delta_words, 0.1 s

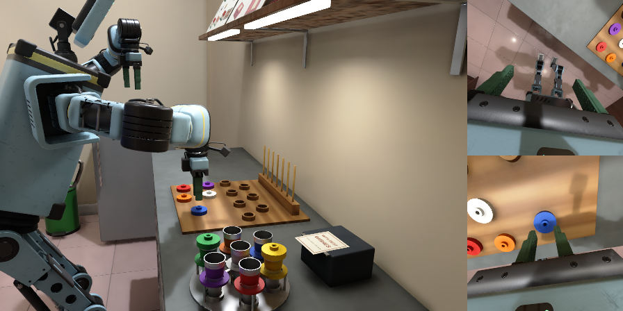R -102 385 999, 1 100 0, 25 0 -97, 32. L -391 92 1392, 0 100 0, 57 0 -82, 110. Base. Camera 456, 0 26 97, 100 -1 0

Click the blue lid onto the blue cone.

R down 5 ccw 1 L right 0 B500500500
